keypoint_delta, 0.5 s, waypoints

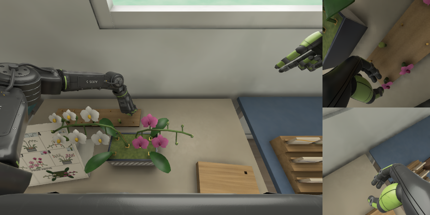R 366 249 334, -55 83 -1, 74 50 44, 25, tips 15 27 124, 23 67 125, 6 67 125, -10 40 66, -21 39 60. L -168 607 437, 27 82 51, 1 -54 84, 17, tips 15 -31 124, 23 -63 126, 7 -62 125, -10 -40 66, -22 -39 60. Base. Head 0 54. Camera 684, 0 81 58, 100 0 0

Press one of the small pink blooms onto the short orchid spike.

R500500500497498498503503502t500500499i500500500m500499500r500500500l500500499 L507519513501503495501499503t500500500i500500500m500500500r500500499l500500500 B500500500
